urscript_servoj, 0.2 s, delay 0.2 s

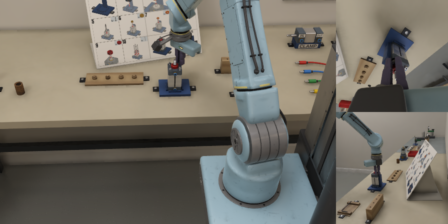R joints 78 33 10 105 -22 50 60, 220 -474 110, 0 0 -100, -68 73 0, 7. Torso joints 535. Camera 323 706 901, -4 -75 -66, -100 5 1
servoj([1.3693, 0.5835, 0.1741, 1.8250, -0.3753, 0.8681, 1.0489])
rq_move(231)
set_torso([0.535])

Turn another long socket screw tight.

servoj([1.3231, 0.5789, 0.1064, 1.8248, -0.3193, 0.8649, 1.3069])
rq_move(177)
